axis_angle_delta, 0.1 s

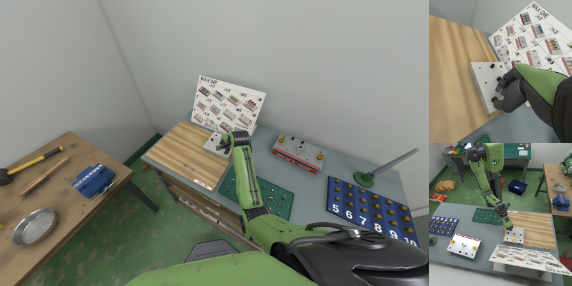R 572 -141 68, 0 0 -100, 100 4 0, 19, tips 15 30 124, 24 64 125, 7 64 125, -10 40 66. Base. Camera 126 -12 675, 63 -10 -77, -15 -99 0

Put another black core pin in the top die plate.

position: 0.0 0.0 -0.3; rotation: 0.53 -0.04 -0.85 0.1; gripper: 2.1; thumb: 0.0 -0.1 0.0; index: 0.0 0.1 0.0; middle: 0.0 0.1 0.0; ring: 0.0 0.0 -0.1
base: 0.0 0.0 0.0
